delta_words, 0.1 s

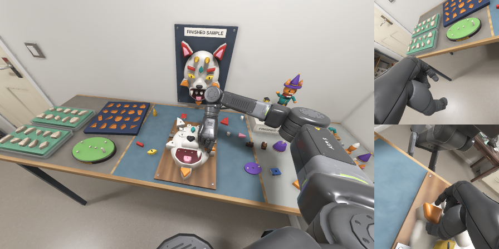R 108 477 377, 1 100 -1, -24 -1 -97, 26, tips 15 18 124, 15 75 126, 7 43 70, -10 40 62, -22 40 56. L -484 325 16, 0 100 0, 35 0 -94, 24, tips 15 -20 124, 15 -74 125, 6 -44 74, -10 -40 66, -21 -39 59. Base. Camera 550, 1 68 74, 100 -1 0

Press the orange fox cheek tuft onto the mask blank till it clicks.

R right 0 open 1t500500500i500500500m499501503r500500502l501500502 L tipaway 0t500500500i500500500m500500501r500500499l501500500
